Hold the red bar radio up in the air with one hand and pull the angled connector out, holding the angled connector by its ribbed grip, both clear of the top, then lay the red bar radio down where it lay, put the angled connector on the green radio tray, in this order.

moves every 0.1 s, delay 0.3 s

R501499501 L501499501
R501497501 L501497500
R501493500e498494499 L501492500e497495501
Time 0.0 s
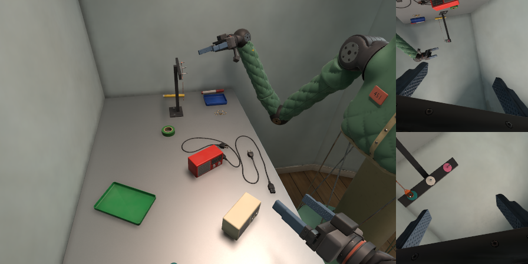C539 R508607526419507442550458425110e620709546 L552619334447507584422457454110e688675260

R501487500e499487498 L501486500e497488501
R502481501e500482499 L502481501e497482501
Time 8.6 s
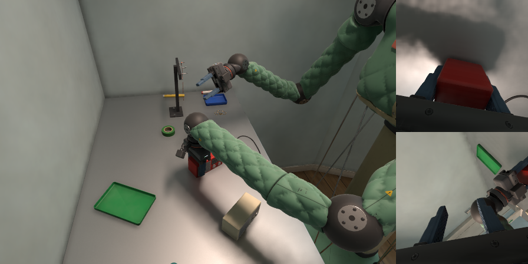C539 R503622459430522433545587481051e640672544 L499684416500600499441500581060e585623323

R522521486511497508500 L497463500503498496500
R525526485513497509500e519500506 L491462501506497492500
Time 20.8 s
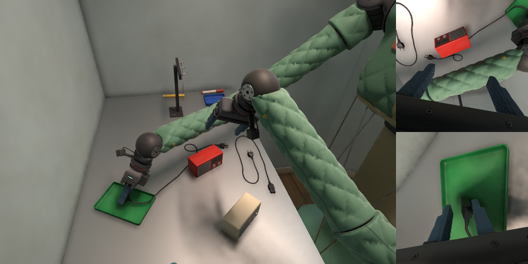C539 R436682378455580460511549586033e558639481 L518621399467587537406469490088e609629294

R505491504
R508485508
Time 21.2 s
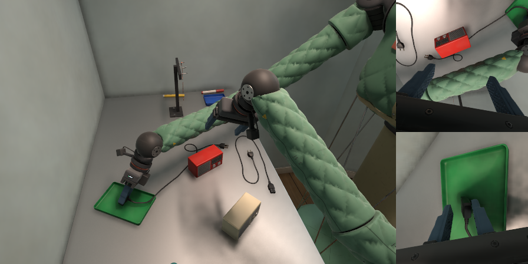C539 R436681378455580460511549586033e559639482 L518621399467587537406469490088e609629294

R517462515e500500514
R516459515e498497515
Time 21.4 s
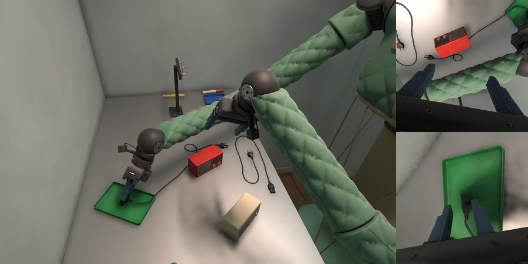C539 R438678380455580460511549586033e559640484 L518621399467587537406469490088e609629294

R515460513e496495512
R511469510e496494507
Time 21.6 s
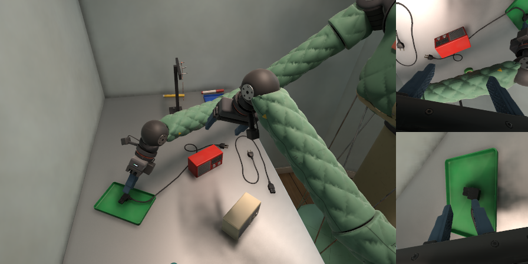C539 R443668384455580460511549586033e560641491 L518621399467587537406469490088e609629294

R507480506e497495501
R504490503
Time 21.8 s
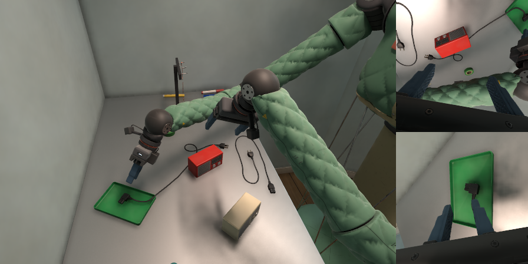C539 R445662386455580460511549586033e560641494 L518621399467587537406469490088e609629294

R502497501
hold
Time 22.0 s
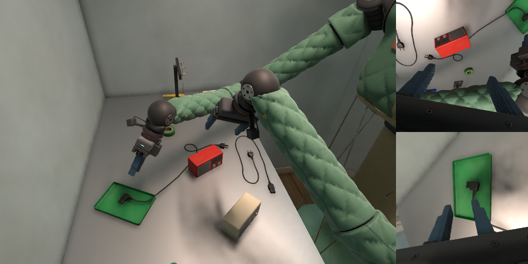C539 R447656388455580460511549586033e560640497 L518621400467587537406469490088e609629294

hold
hold
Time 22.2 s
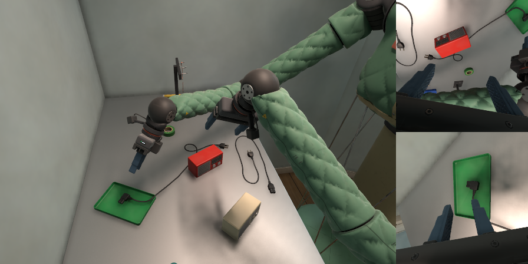C539 R447655388456580460511549586033e560640498 L518621399467587537406469490088e609629294

hold
R502497499
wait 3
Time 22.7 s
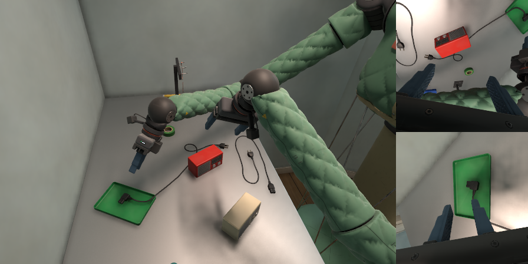C539 R448655388456580460511549586033e560640498 L518621400467587537406469490088e609629294

hold
hold
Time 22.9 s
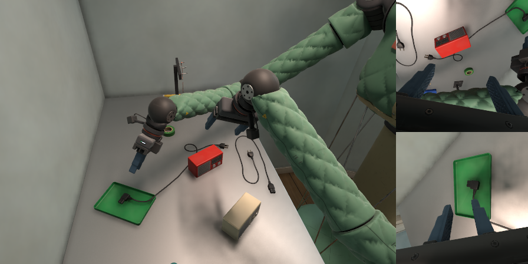C539 R448655388456580460511549586033e559640497 L518621399467587537406469490088e609629294

hold
hold
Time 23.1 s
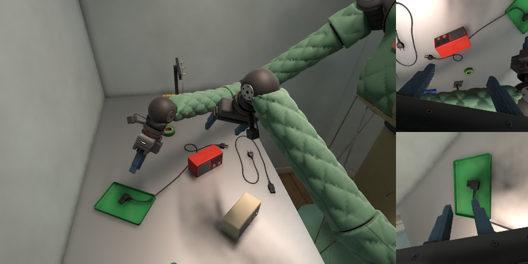C539 R448655388456580460511549586033e559640497 L518621399467587537406469490088e609629294

hold
hold
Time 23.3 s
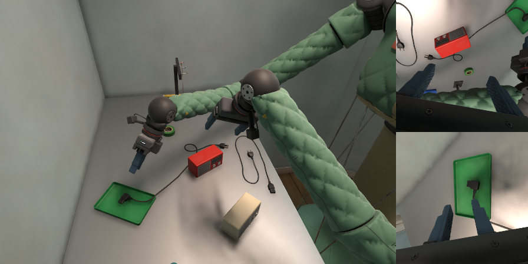C539 R448655388456580460511549586033e559640497 L518621399467587537406469490088e609629294

hold
hold
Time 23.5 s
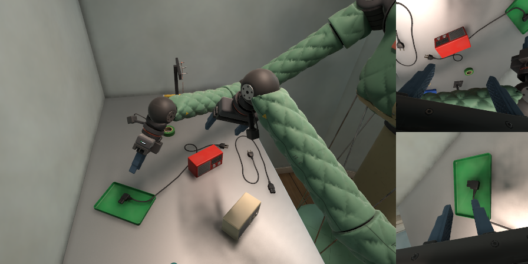C539 R448655388456580460511549586033e559640497 L518621399467587537406469490088e609629294

hold
hold
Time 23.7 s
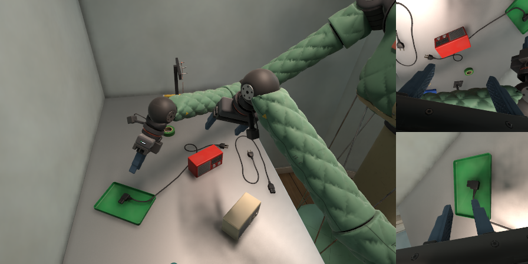C539 R448655388456580460511549586033e559640497 L518621399467587537406469490088e609629294

done
